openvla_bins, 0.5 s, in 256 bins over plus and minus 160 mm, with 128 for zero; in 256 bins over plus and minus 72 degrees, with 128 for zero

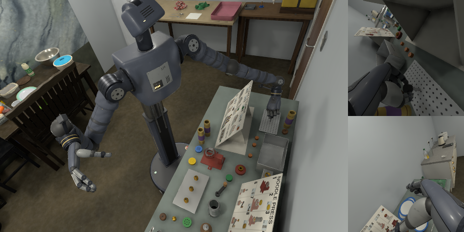R -245 180 672, 93 35 8, -23 75 -63, 96, tips 15 -12 123, 21 106 124, 4 106 125, -13 107 122, -28 104 102. L 645 -4 1328, 36 72 59, 57 -67 48, 9, tips 15 -31 125, 15 -68 125, 6 -44 74, -10 -40 66, -22 -39 60. Base. Camera 1963, -15 -65 -74

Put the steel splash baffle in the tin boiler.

128 128 128 128 128 128 255 128 128 128 128 128 128 128 128 128 128 128 128 128 128 128 127 121 119 128 128 128 0 129 115 124 130 142 124 128 128 125 128 128 124 129 128 124 128 128 128
